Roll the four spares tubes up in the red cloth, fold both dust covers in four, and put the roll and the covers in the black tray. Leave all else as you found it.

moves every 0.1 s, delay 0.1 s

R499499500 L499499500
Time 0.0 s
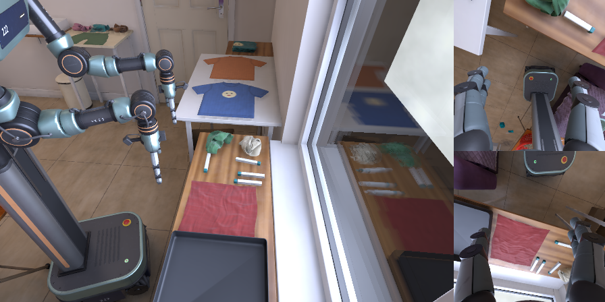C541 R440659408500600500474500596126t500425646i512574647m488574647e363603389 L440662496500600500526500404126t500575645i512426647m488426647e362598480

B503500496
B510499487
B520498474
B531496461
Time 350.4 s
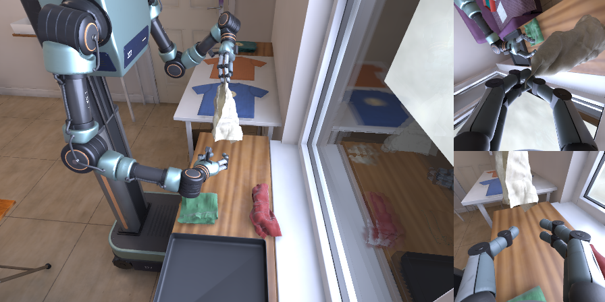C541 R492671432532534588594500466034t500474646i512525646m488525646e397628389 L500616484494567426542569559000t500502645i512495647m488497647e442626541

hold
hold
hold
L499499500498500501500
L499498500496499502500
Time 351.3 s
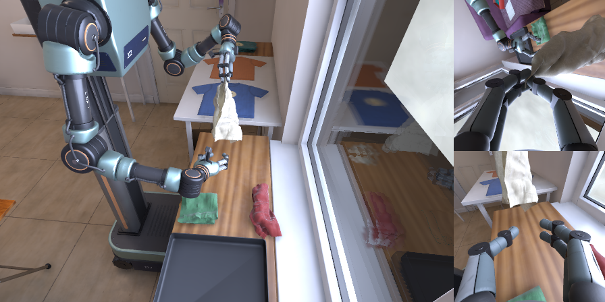C541 R491671432532534588594500466034t500474646i512525646m488525646e397628389 L500616483492558419536578552000t500502645i512495647m488498646e440625547

L499499500490497505500m500520489
L499499500490498506500
L499499499490498505500
L499499499490497505500
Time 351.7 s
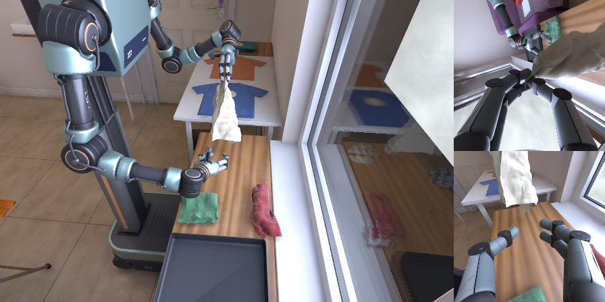C541 R491671432532534588594500466034t500474646i512525646m488525646e397628389 L500615483490545411527587541000t500502645i512495647m488498646e436624552

L498499499490497506500
L499499500490497506500
L499499499490497505500
L499499499491498505500
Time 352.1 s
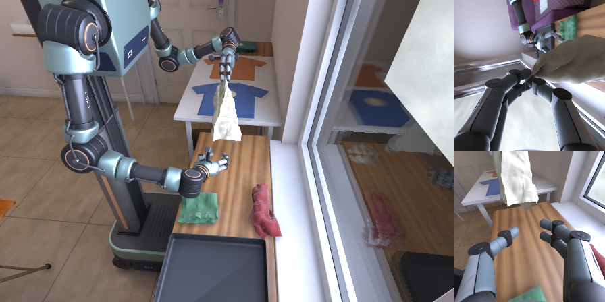C541 R491671432532534588594500466034t500474646i512525646m488525646e397628389 L500615483491531405517594529000t500502645i512495647m488498646e432624555

L498499499493498504500
L499499499495498503500
L499499500497499502500
hold
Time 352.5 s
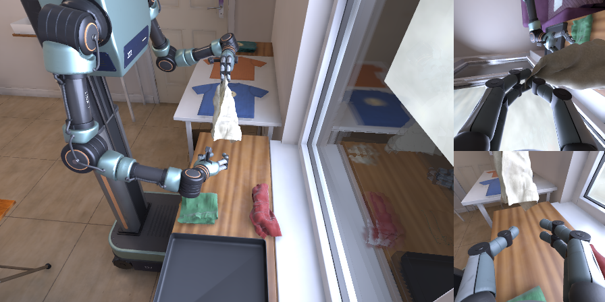C541 R491671432532534588594500466034t500474646i512525646m488525646e397628389 L500615482492521403511597520000t500502645i512495647m488498646e430624555

hold
hold
hold
hold
L498498499
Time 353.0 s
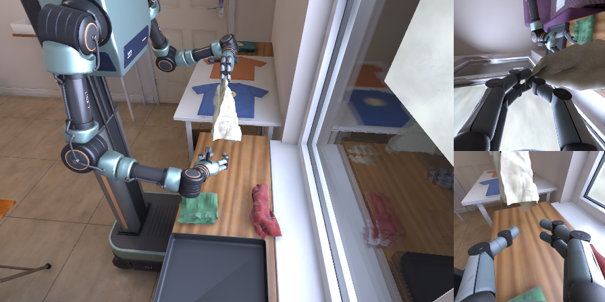C541 R492671432532534588594500466034t500474646i512525646m488525646e397628389 L500615482492521402510597520000t500502645i512495647m488498646e430624555

hold
L498499500
hold
hold
hold
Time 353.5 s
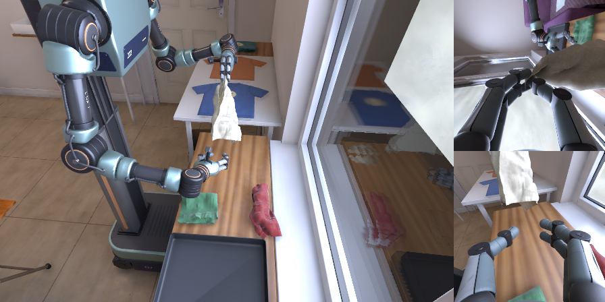C541 R492671432532534588594500466034t500474646i512525646m488525646e397628389 L500614482492521402510597520000t500502645i512495647m488498646e429624555

hold
hold
hold
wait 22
L499499500502499501500
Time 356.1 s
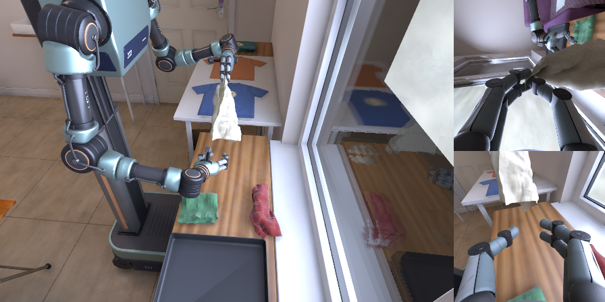C541 R492671432532534588594500466034t500474646i512525646m488525646e397628389 L500615482492521402510597520000t500502645i512495647m488498646e429624555

L499500501504498502500
L499500502506496504500
L498500502508495505500
L499501503509495506500
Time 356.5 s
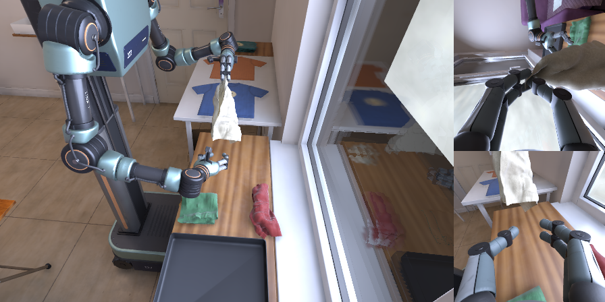C541 R492672432532534588594500466034t500474646i512525646m488525646e397628389 L500615483495528404505596527000t500502645i512495647m488498646e429624557

L499501503509495506500
L499500502509495505500
L499500502509495505500
L499500502509495506500
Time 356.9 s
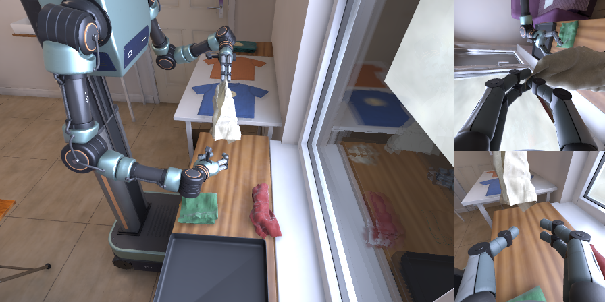C541 R492672432532534588594500466034t500474646i512525646m488525646e397628389 L500616484500540409495591540000t500502645i512495647m488498646e430623558

L499501502508495506500
L499501502509495506500
L499500502509494506500
L499500501509494505500
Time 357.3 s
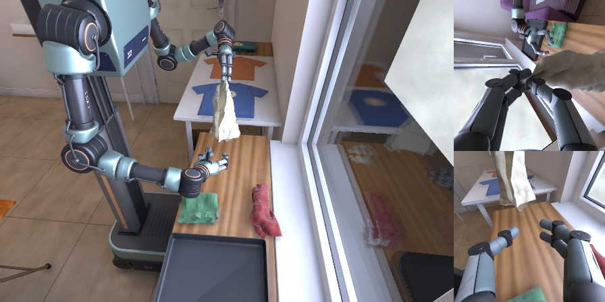C541 R492671432532534588594500466034t500474646i512525646m488525646e397628389 L500617485502552415484584551000t500502645i512495647m488498646e432624556

L498501501509495505500
L499501502509495506500
L499500502509495506500
L499500502509495506500
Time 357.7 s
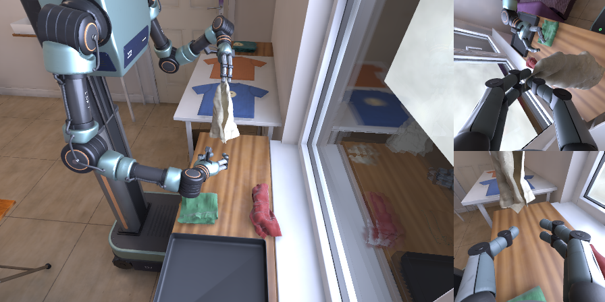C541 R492671432532534588594500466034t500474646i512525646m488525646e397628389 L500618486504565424471573562000t500502645i512495647m488498646e435625549

L499500502509495506500
L499501502507496505500
L499500501505497503500
hold
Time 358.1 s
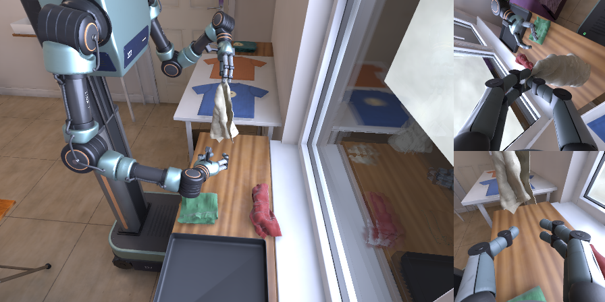C541 R492672432532534588594500466034t500474646i512525646m488525646e397628389 L500619487504573431463565566000t500502645i512495647m488498646e438626542

hold
hold
hold
hold
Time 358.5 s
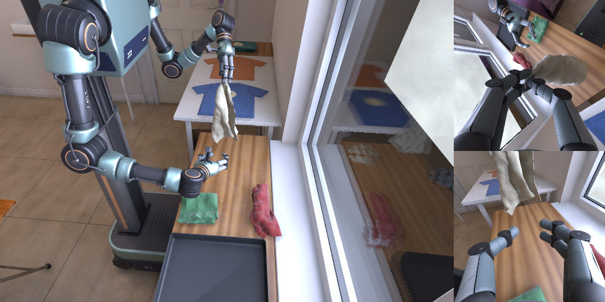C541 R491671432532534588594500466034t500474646i512525646m488525646e397628389 L500619487504574432462564567000t500502645i512495647m488498646e439627542

hold
hold
hold
hold
